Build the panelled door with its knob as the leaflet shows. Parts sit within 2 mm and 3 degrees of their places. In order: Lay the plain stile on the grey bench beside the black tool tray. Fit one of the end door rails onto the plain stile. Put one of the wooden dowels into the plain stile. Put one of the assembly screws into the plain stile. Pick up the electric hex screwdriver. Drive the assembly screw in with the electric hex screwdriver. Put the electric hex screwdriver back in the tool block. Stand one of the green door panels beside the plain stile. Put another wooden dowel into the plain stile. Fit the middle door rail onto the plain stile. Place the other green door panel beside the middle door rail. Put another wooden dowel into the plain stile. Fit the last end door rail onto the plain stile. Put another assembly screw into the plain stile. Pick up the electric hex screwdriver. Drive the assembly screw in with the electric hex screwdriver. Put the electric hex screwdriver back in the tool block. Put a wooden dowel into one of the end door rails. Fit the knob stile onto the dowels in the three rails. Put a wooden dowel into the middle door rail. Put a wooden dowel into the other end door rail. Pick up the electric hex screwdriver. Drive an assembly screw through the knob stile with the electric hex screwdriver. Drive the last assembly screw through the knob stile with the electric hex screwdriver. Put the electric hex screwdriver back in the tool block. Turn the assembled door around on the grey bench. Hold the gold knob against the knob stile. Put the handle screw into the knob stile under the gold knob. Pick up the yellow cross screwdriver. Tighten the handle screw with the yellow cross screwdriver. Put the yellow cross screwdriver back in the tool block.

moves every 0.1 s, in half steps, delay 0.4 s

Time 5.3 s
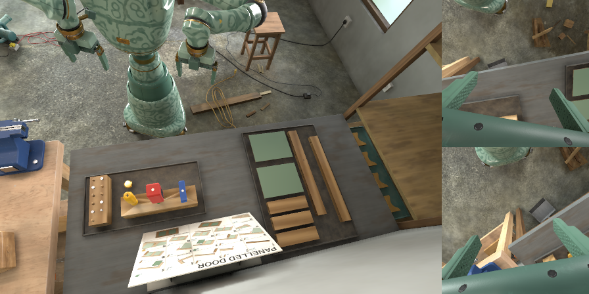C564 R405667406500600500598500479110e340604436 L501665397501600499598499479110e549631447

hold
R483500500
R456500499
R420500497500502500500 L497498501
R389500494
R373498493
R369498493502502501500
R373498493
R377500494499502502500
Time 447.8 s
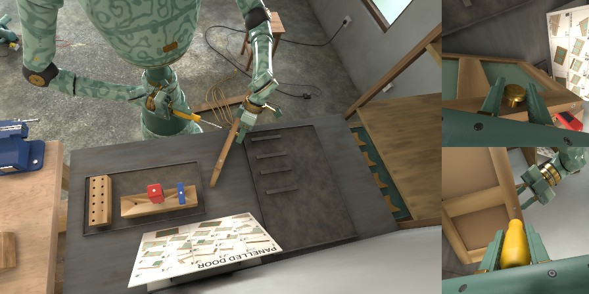C564 R497680367595499467499400500030e379651380 L542684348483591461466458416047e552633442

R475484474436472500500
R475486474434474500500
R475486474434476500500
R475488474434476500500
R474490472436476500500
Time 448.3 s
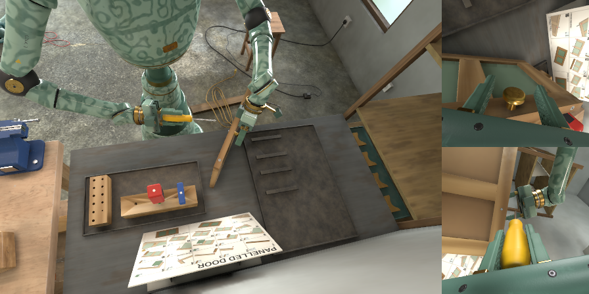C564 R490676361599488496492413549030e377640362 L542684347484591461466458416060e552633442

R474492472436476500500
R474492472434476500500
R474494472435474498500
R473494469436474500500
R474496467436474500500
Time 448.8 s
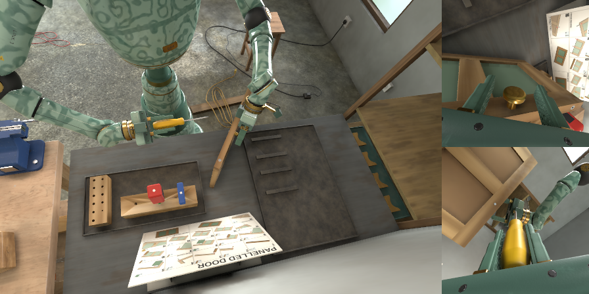C564 R483673354597495524476455586030e376629351 L542684348484591461466458416060e552633442

R474498465436474500500
R474500465438472501500
R474502465437470503500
R473502463439468504500
R472504460439468504500
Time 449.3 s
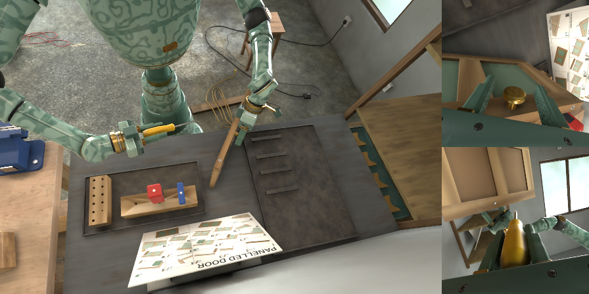C564 R476672345589516544455510589030e375618344 L542684348484591461466458416060e552633442

R473506456441466504500
R473506456440464506500
R474508454442462507500
R474508454444462508500
R475512453445460510500
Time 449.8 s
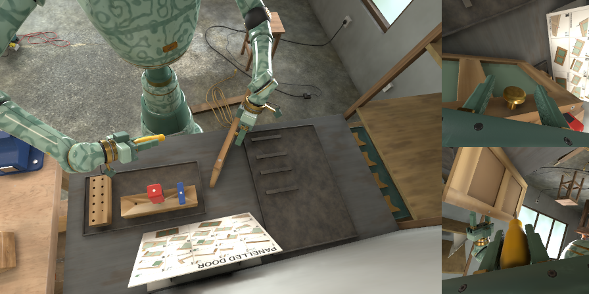C564 R468672335575544550433551555030e375610340 L542684348484591461466458416060e552633442

R476512449447458513500
R475514446450456516500
R475516444452454517500
R475518444453452517500
R476520443455450520500e534480482
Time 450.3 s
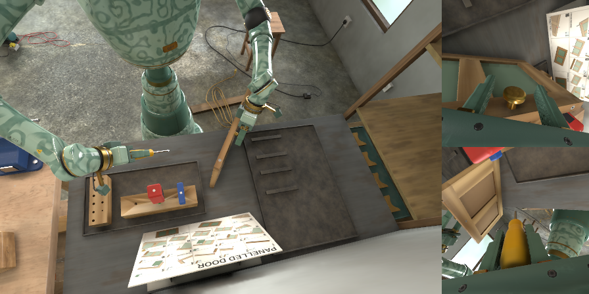C564 R461675323554573541420560498030e377603337 L542684348484591461466458416060e552633442

R475522440458450523500e538486484
R477522439461450526500e541492485
R482522445468454525500e543498488
R485520452473462522500e540496489
R491514467482472515500
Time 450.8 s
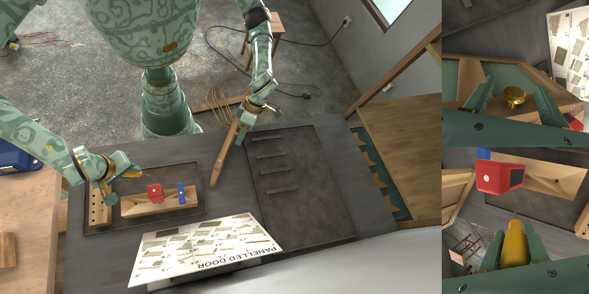C564 R455680308527594522427535442030e385599333 L542684348484591461466458416060e552633442

R494510481488484509500
R496504492494492504500
hold
hold
hold
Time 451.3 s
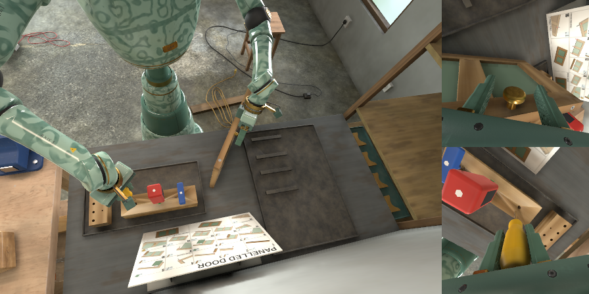C564 R450685294503600500452502412030e395598329 L542684348484591461466458416060e552633442

hold
hold
R501498503 L501498503
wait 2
R499498502
hold
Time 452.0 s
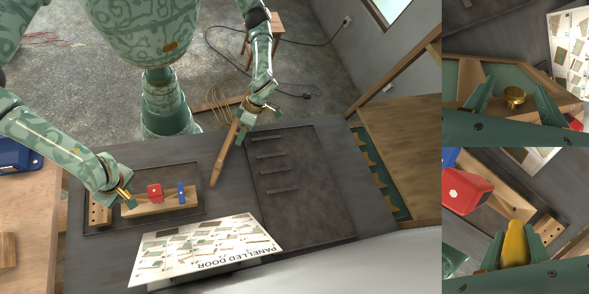C564 R450686293502600499454500411030e395598329 L542684348484591461466458416060e552633442

R499506502 L503492503
R501518503 L512476508
R503526503 L530462504
R504526501 L553454495
R500530500 L569458484
R500538500 L572466477
R499548502502500501500 L559476477
